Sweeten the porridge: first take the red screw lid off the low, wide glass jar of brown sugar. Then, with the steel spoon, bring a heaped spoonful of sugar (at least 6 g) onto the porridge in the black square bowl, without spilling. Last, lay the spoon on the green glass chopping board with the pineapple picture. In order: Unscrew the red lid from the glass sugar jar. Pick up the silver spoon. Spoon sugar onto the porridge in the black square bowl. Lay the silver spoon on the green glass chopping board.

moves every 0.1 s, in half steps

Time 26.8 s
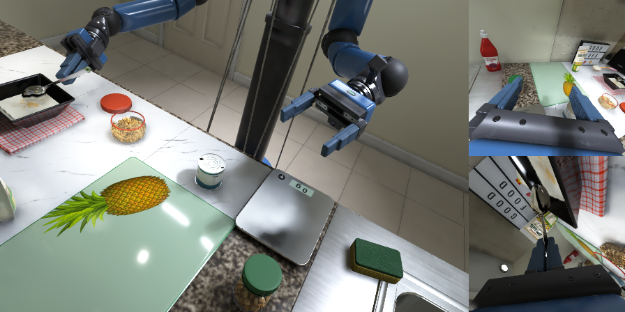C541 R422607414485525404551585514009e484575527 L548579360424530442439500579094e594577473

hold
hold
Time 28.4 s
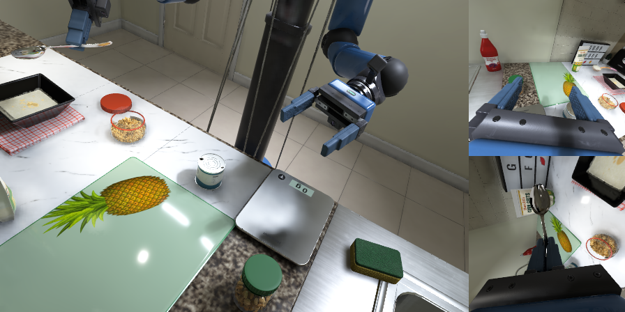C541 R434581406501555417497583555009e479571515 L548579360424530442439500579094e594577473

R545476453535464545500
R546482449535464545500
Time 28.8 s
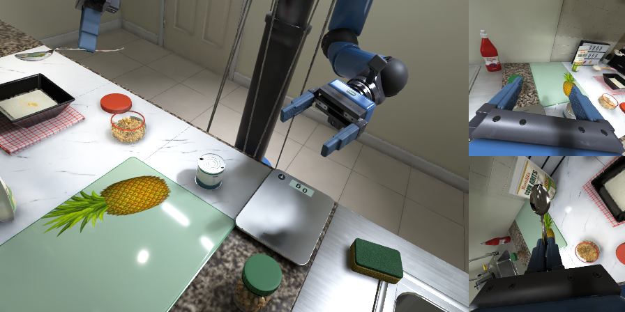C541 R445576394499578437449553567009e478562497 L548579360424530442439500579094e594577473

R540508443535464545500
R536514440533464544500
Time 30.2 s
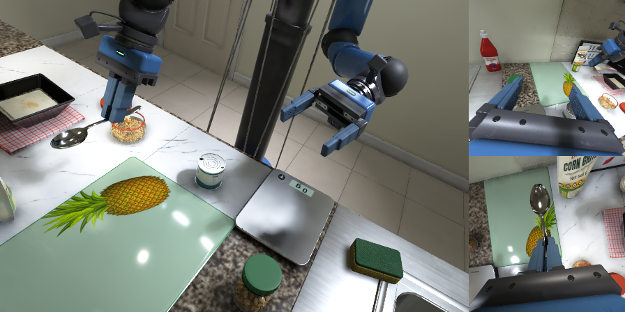C541 R463592366478590463414500551009e489533466 L548579360424530442439500579094e594577473

R500516498e498512496 L500516500e500518500
R500528500e500532498 L500530500e500534500
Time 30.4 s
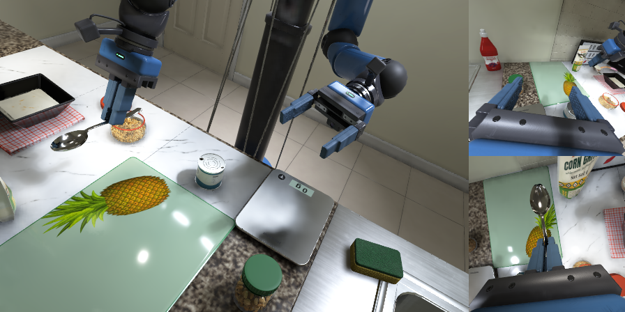C541 R464594366478590463414500551009e489533466 L548581360424530442439500579094e594578473

R500540502e500540500 L500540500e500542500
R500548500e500536498 L500548500e500540502
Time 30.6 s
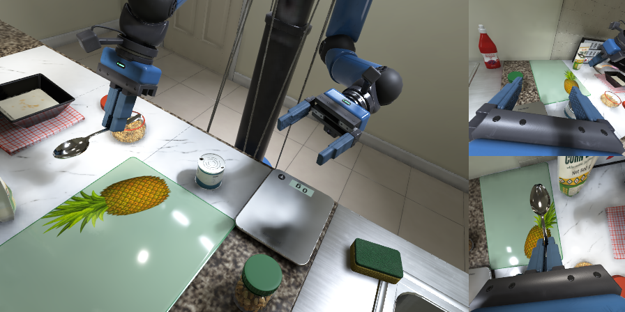C541 R464598366478591463414500551009e489538466 L548585360424530442439500579094e594583473

R500546500e500536498 L500546500e500540502
R500538500e500538498 L500540500e500540500
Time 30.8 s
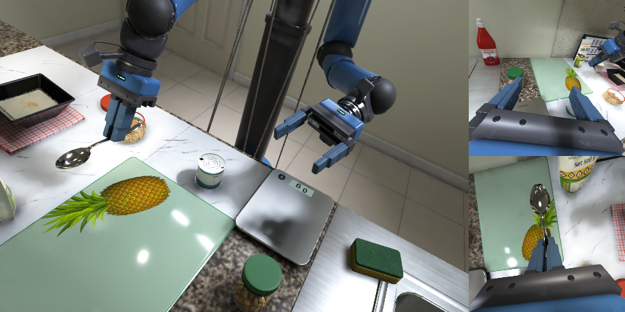C541 R463604366478591463414500551009e489542466 L548591360424530442439500579094e594587473

R500536500e500538500 L500536502e500540500
R500538502e500538500 L502538502e500540500
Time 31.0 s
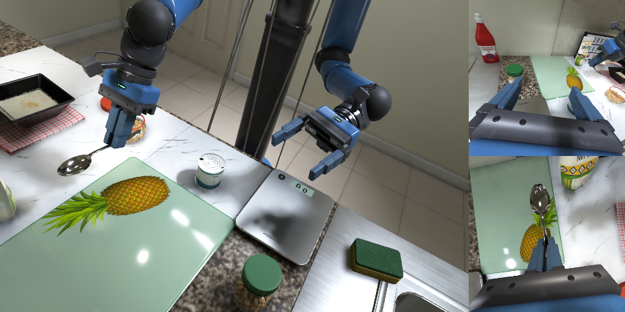C541 R463607366478590463414500551009e489546466 L548594360424530442439500579094e594591473

R500536502e500538500 L500536500e500538500
R500534500e500538500 L500534500e500538500
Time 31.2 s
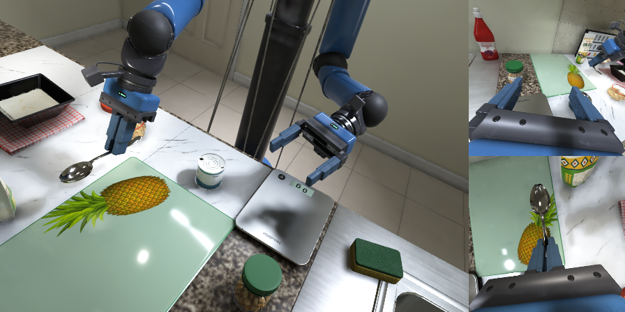C541 R463612366478590463414500551009e489550466 L548599360424530442439500579094e594595473

R500534500e500538500 L500534500e500540500
R502536500e500538500 L500536500e500540500
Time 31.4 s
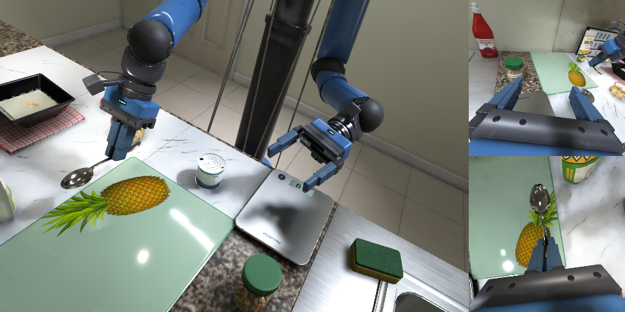C541 R463616366478590463414500551009e489555466 L548603360424530442439500579094e594600473

R502538500e500538500 L500538500e500540500
R500538500e500538500 L500538502e500540500
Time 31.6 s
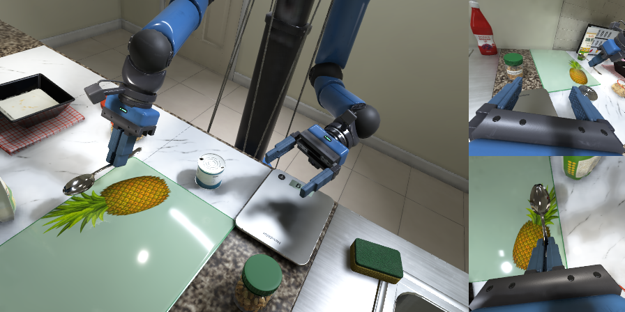C541 R464621366478590463414500551009e489559466 L548607360424530442439500579094e594604473

R500538502e500538500 L500538502e500540500
R500534502e500538500 L500536500e500538500
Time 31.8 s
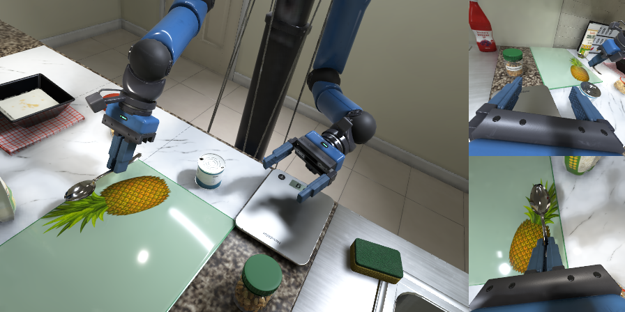C541 R464625366478590463414500551009e489563466 L548612360424530442439500579094e594608473

R500528502e500538500 L500530500e500538498
R500518500e500534500 L502518500e500534498
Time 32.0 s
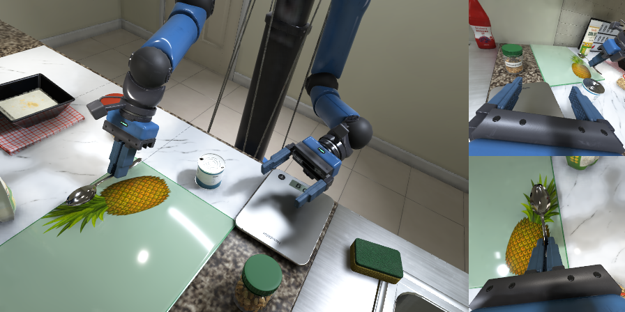C541 R464629366478591463414500551009e489567466 L547615360424530442439500579094e594612473

R500506500500500500500
hold
